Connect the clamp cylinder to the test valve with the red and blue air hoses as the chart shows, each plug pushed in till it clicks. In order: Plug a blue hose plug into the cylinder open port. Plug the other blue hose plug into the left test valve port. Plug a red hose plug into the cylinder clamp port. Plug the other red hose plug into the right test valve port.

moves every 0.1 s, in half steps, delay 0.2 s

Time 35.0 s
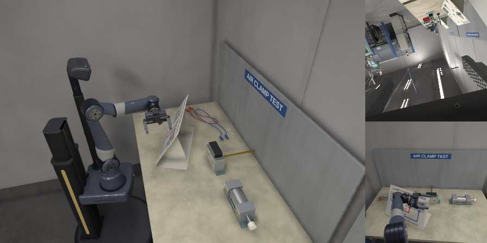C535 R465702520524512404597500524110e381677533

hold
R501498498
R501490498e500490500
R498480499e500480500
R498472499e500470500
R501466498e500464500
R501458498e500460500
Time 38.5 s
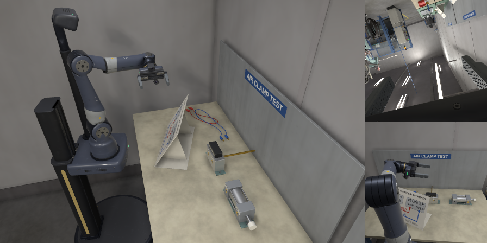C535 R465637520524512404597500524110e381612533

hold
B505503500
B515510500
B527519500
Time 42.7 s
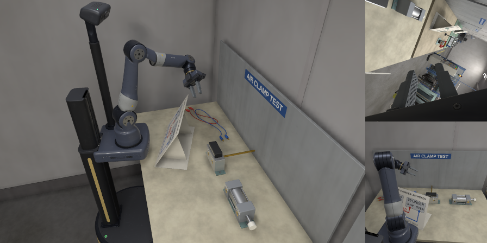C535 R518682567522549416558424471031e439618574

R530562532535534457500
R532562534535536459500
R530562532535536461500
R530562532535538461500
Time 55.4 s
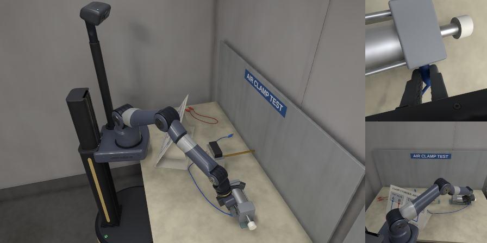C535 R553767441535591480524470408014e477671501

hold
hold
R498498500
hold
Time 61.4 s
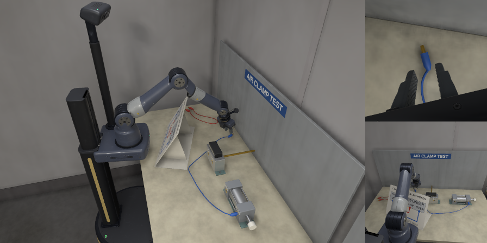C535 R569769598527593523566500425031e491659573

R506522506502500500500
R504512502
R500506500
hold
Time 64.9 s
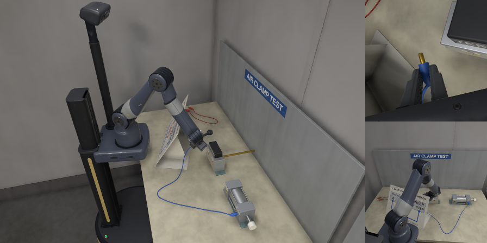C535 R517757552512575565563545437014e472639531

R501506482519524521500
R501508484518524521500
R501510486516526521500
R501510486514526523500
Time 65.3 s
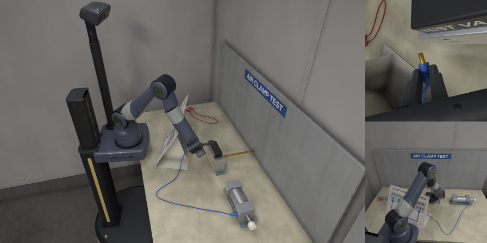C535 R517759548514568572544561435014e474645524

R499510482514524523500
R491508483511518517500
R483506487507510510500
R488502495502504504500
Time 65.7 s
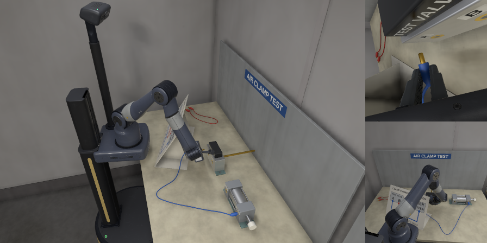C535 R517761544517562576521573436014e475649519

R496500500500502502500
hold
R498498500
hold
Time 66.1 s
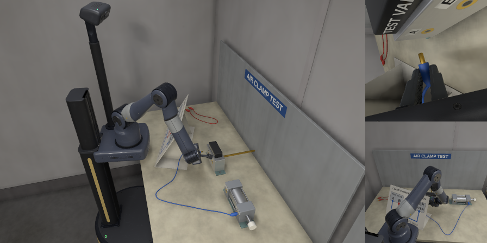C535 R515762543517561577516575436014e474649518

hold
hold
R498500502
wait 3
R512512497
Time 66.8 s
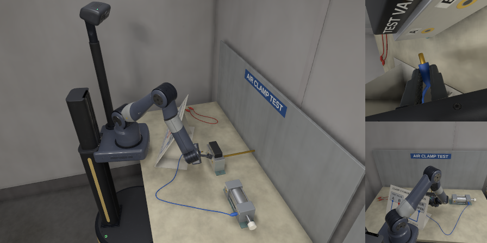C535 R515762544517561577516575436014e474649518

R524524494
R526522496
R522512500
R516506503
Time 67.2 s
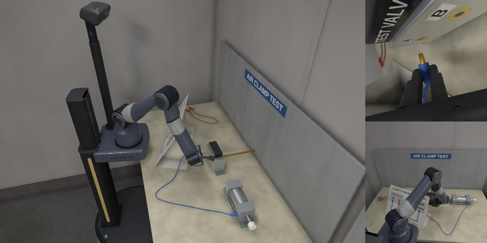C535 R519766543517561577516576436014e477653517

R510502503
R504500502
hold
hold
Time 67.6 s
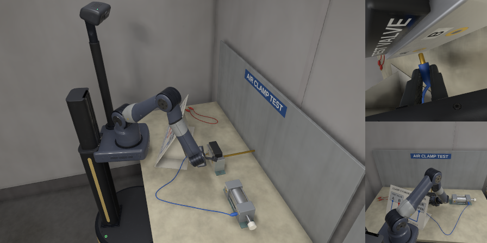C535 R522767543517561577516575436014e479655518

R500500500
R500500502
R504500504
R506500504
R508498503
R506498504
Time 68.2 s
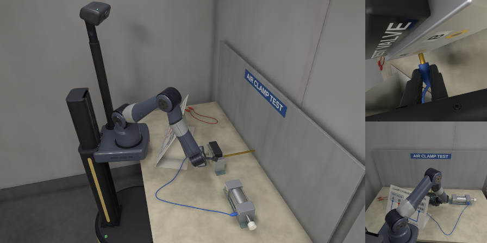C535 R523767544517561577516575436014e480655518

hold
hold
R508500501
R514498503
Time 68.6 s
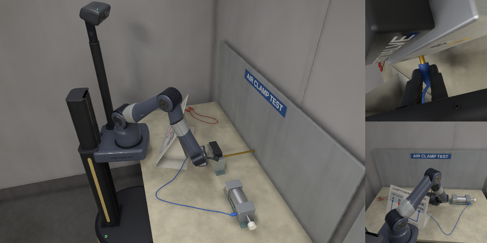C535 R524767544517561577516575436014e480656519

R516498505500500500500
R518500505
R523500506
R525500506
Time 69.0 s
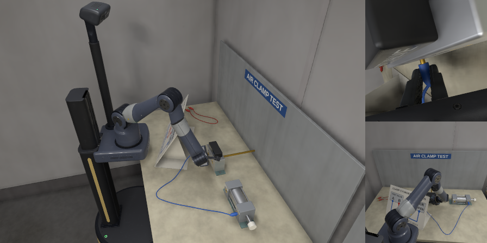C535 R526767544515562577516576437015e481657519

R523500506
hold
R510500503
R504500502
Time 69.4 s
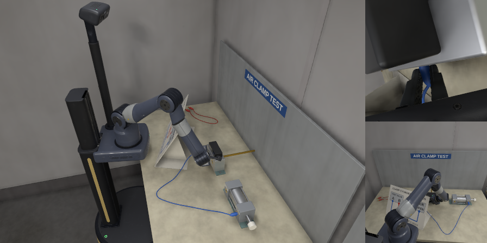C535 R527767545515562577516576437015e482657520

R498500500
R496500500
R494500500
hold
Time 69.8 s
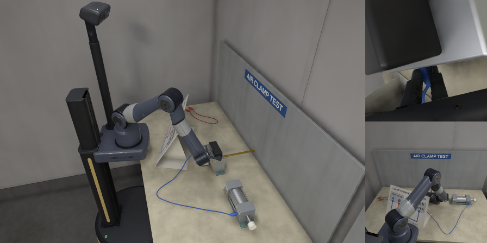C535 R527767545516562577516575436014e481657520

hold
R496500500500500500517
hold
hold
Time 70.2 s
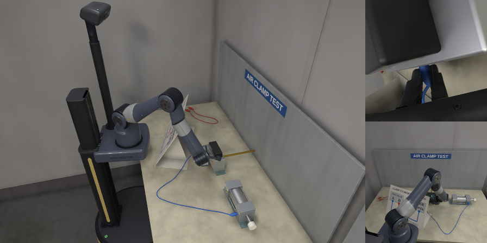C535 R527767545517561577516575436014e481656520

hold
R498498500
hold
hold
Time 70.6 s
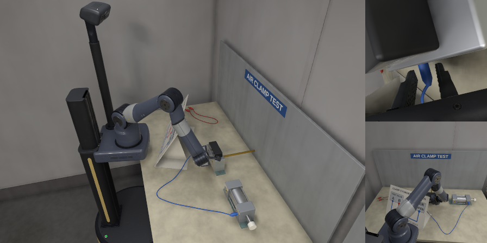C535 R527767545517561577516575436031e481656519

hold
R495490490
R493480482
R491476481500500498500
R489474487500498496500
R484462499497494492500
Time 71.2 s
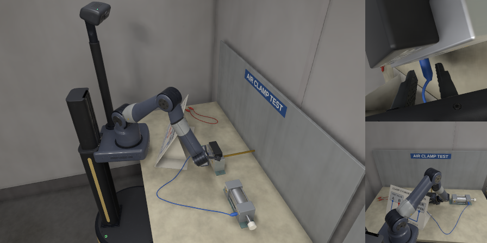C535 R526764542517561577517575436031e479654518

R477452514495488484500
R476454530492478472500
R479466542487468461500
R484476557485462457500
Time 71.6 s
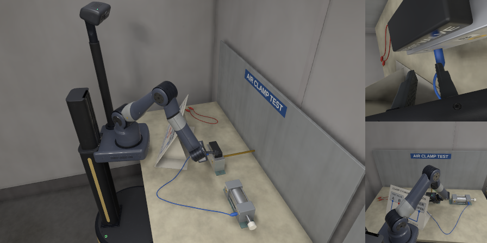C535 R522755544518562577532570436031e473646522

R489484573483460459500
R496488584479458461500
R498492590478456465500
R501496598476454470500
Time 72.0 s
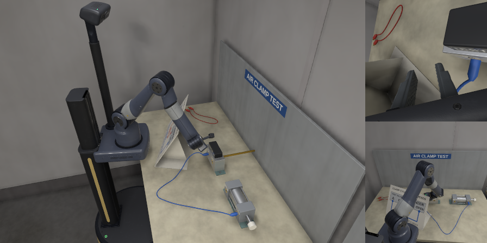C535 R519751562514568572574542447031e471638533

R503498602476454474500
R503502606476456478500
R505508606479462481500
R507508604481464483500
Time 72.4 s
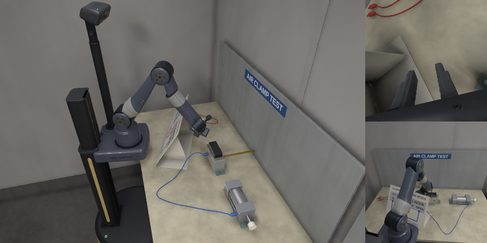C535 R520751585505578562594518471031e471634550

R507508604483462485500
R507510604483460487500
R508512608483460489500
R505510604485460491500
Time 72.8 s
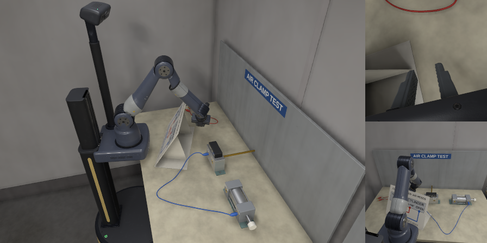C535 R522754609497586551600505498031e472635567

R505508606485458491500
R503508604487458493500
R499506604489458493500
R491500603489458493500
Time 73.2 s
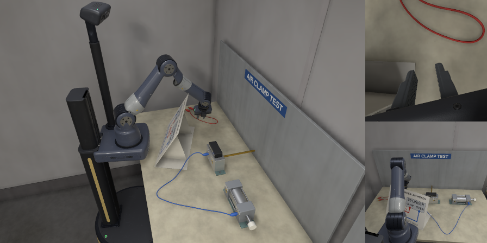C535 R523756633488592538595501530031e474641583

R483494601489456493500
R473490602489454491500
R467486601491456491500
R465482601491460493500
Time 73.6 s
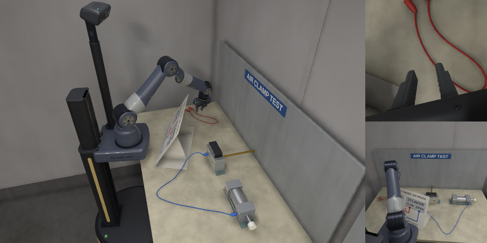C535 R520755653483595527582499557031e473649598

R467486597494466494500
R471496596496474496500
R474508590498482498500
R481524566500490498500
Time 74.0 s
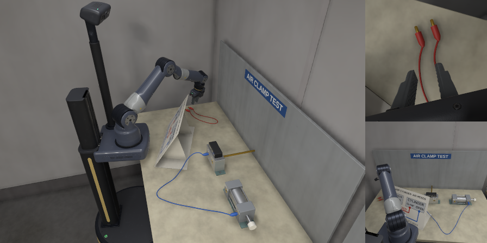C535 R512753675481597516565500576031e469657612

R487532539
R493520515
R496506502500500500500
hold
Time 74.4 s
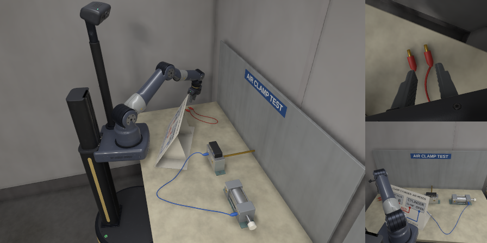C535 R509759685481597515561500579031e468666619

hold
hold
hold
R500496496
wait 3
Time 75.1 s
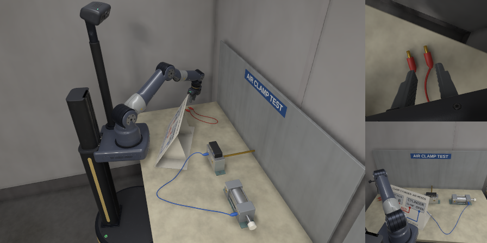C535 R509758685481597515561500579031e468666619

R500518500
R500540502
R496558504500502502500
R492562507
R492556507
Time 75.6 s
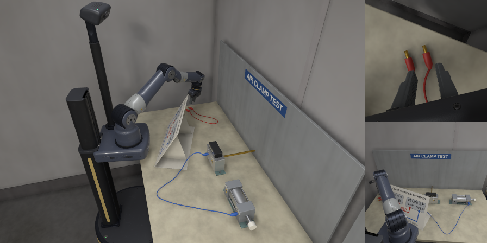C535 R509764686481597515561500579031e470671621

R494540504
R494526502
R494516500
R496506500
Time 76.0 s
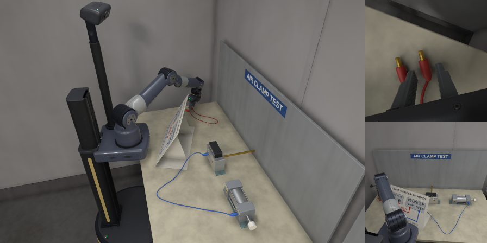C535 R508776687480597515562501579031e470678623

hold
hold
hold
R498498498502500500469
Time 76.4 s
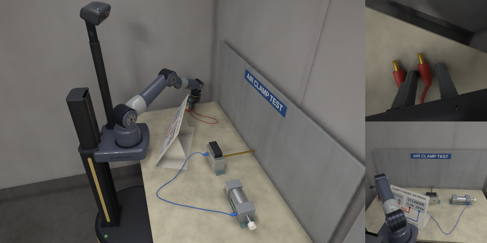C535 R508777688481597515562500579031e470678623

hold
hold
hold
hold
hold
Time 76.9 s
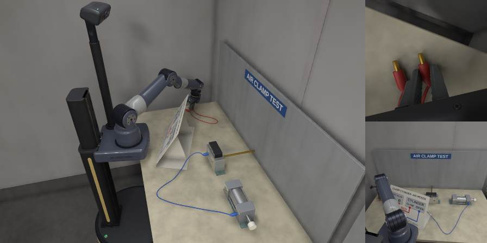C535 R508777688481597515562500579015e470678623

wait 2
R500482496
R502464494
R507444487
R514430477498502500500
R529420458498510500500
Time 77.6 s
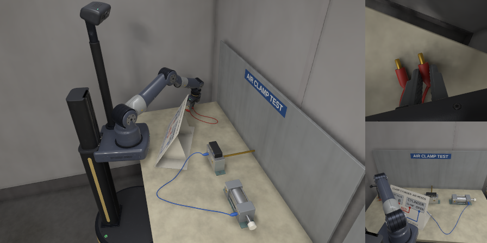C535 R508773687481597516562500579014e470673622

R542420441496520498500
R553426430496532498500
R557442424494542498500
R560448420492552497500
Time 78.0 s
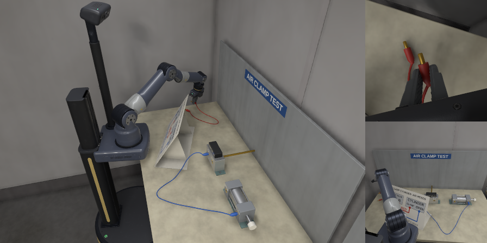C535 R516756677483597516570500571014e471661613

R558452418491558493500
R554454414495562490500
R548456410497560490500
R539458405499560490500
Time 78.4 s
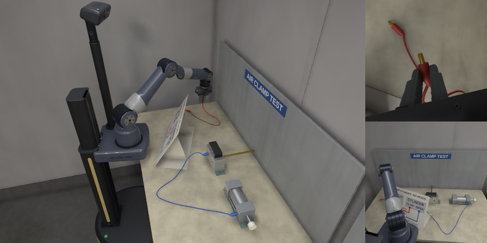C535 R530745660493598516593500537015e472650602

R529460400499562490500
R515464399501562492500
R505470395504560494500
R494474390504562496500
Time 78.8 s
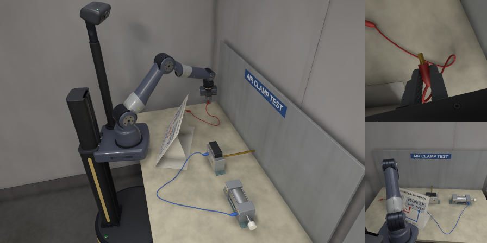C535 R538736639508598516599493491015e467638589

R484476391506562498500
R474478392506562502500
R468482394506560504500
R462486394506560506500
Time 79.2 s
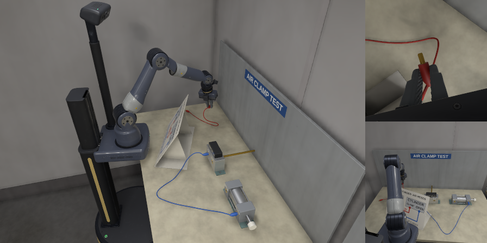C535 R536730613518597514581493441015e459627577

R459488397505554508500
R456492393503546508500
R459496395498534506500
R460498393496522506500
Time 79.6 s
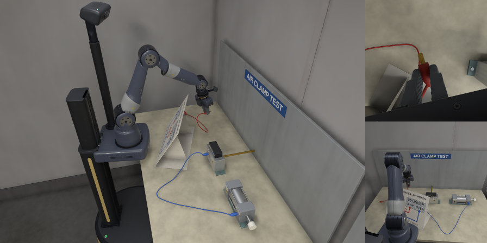C535 R528728589519598510550499414015e450621567

R464500390495510508500
R474504388493500509500
R484508389490496507500
R496512386490496507500
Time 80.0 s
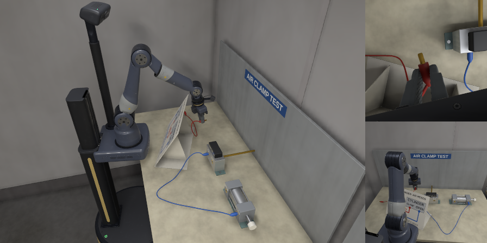C535 R521728565515599505541499409014e445618559

R504514387490496507500
R510518389490496505500
R514522391492498503500
R516528389492500501500
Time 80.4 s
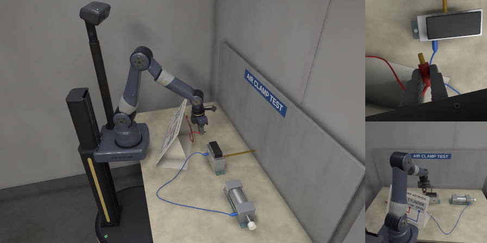C535 R521731541510599499543495410014e449620552

R514532391492502499500
R509542395493506492500
R503548396493510488500
R497550400495512486500
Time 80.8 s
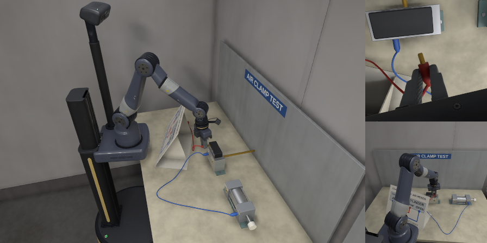C535 R524738519511599495542491410014e457625542

R493552402497514484500
R495552402497514482500
R499552402499512484500
R511548405499508488500
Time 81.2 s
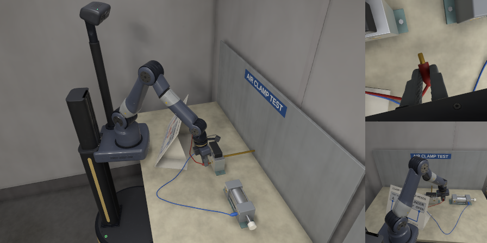C535 R523750495522597491530484406014e461631529

R526544412
R536536441498502496500
R538528473
R524514492
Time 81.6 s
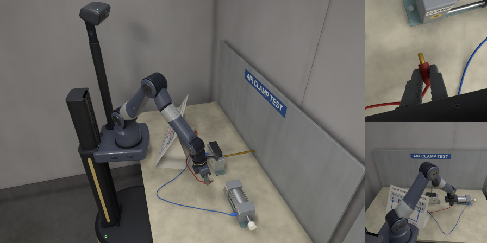C535 R527759478527596490525483405014e466642517

R508504499
hold
hold
hold
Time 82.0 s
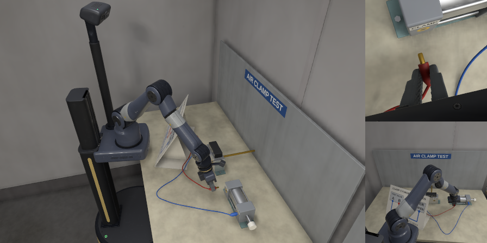C535 R532763476528595489525482405014e469644516

hold
R498498502
R498498504
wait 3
R513508491502500500500
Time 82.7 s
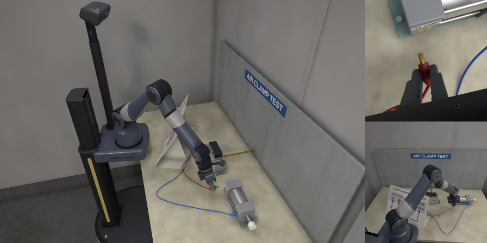C535 R532762476528595489525482405014e469644517

R527518484
R531520486
R530512492500500500500
R520504497
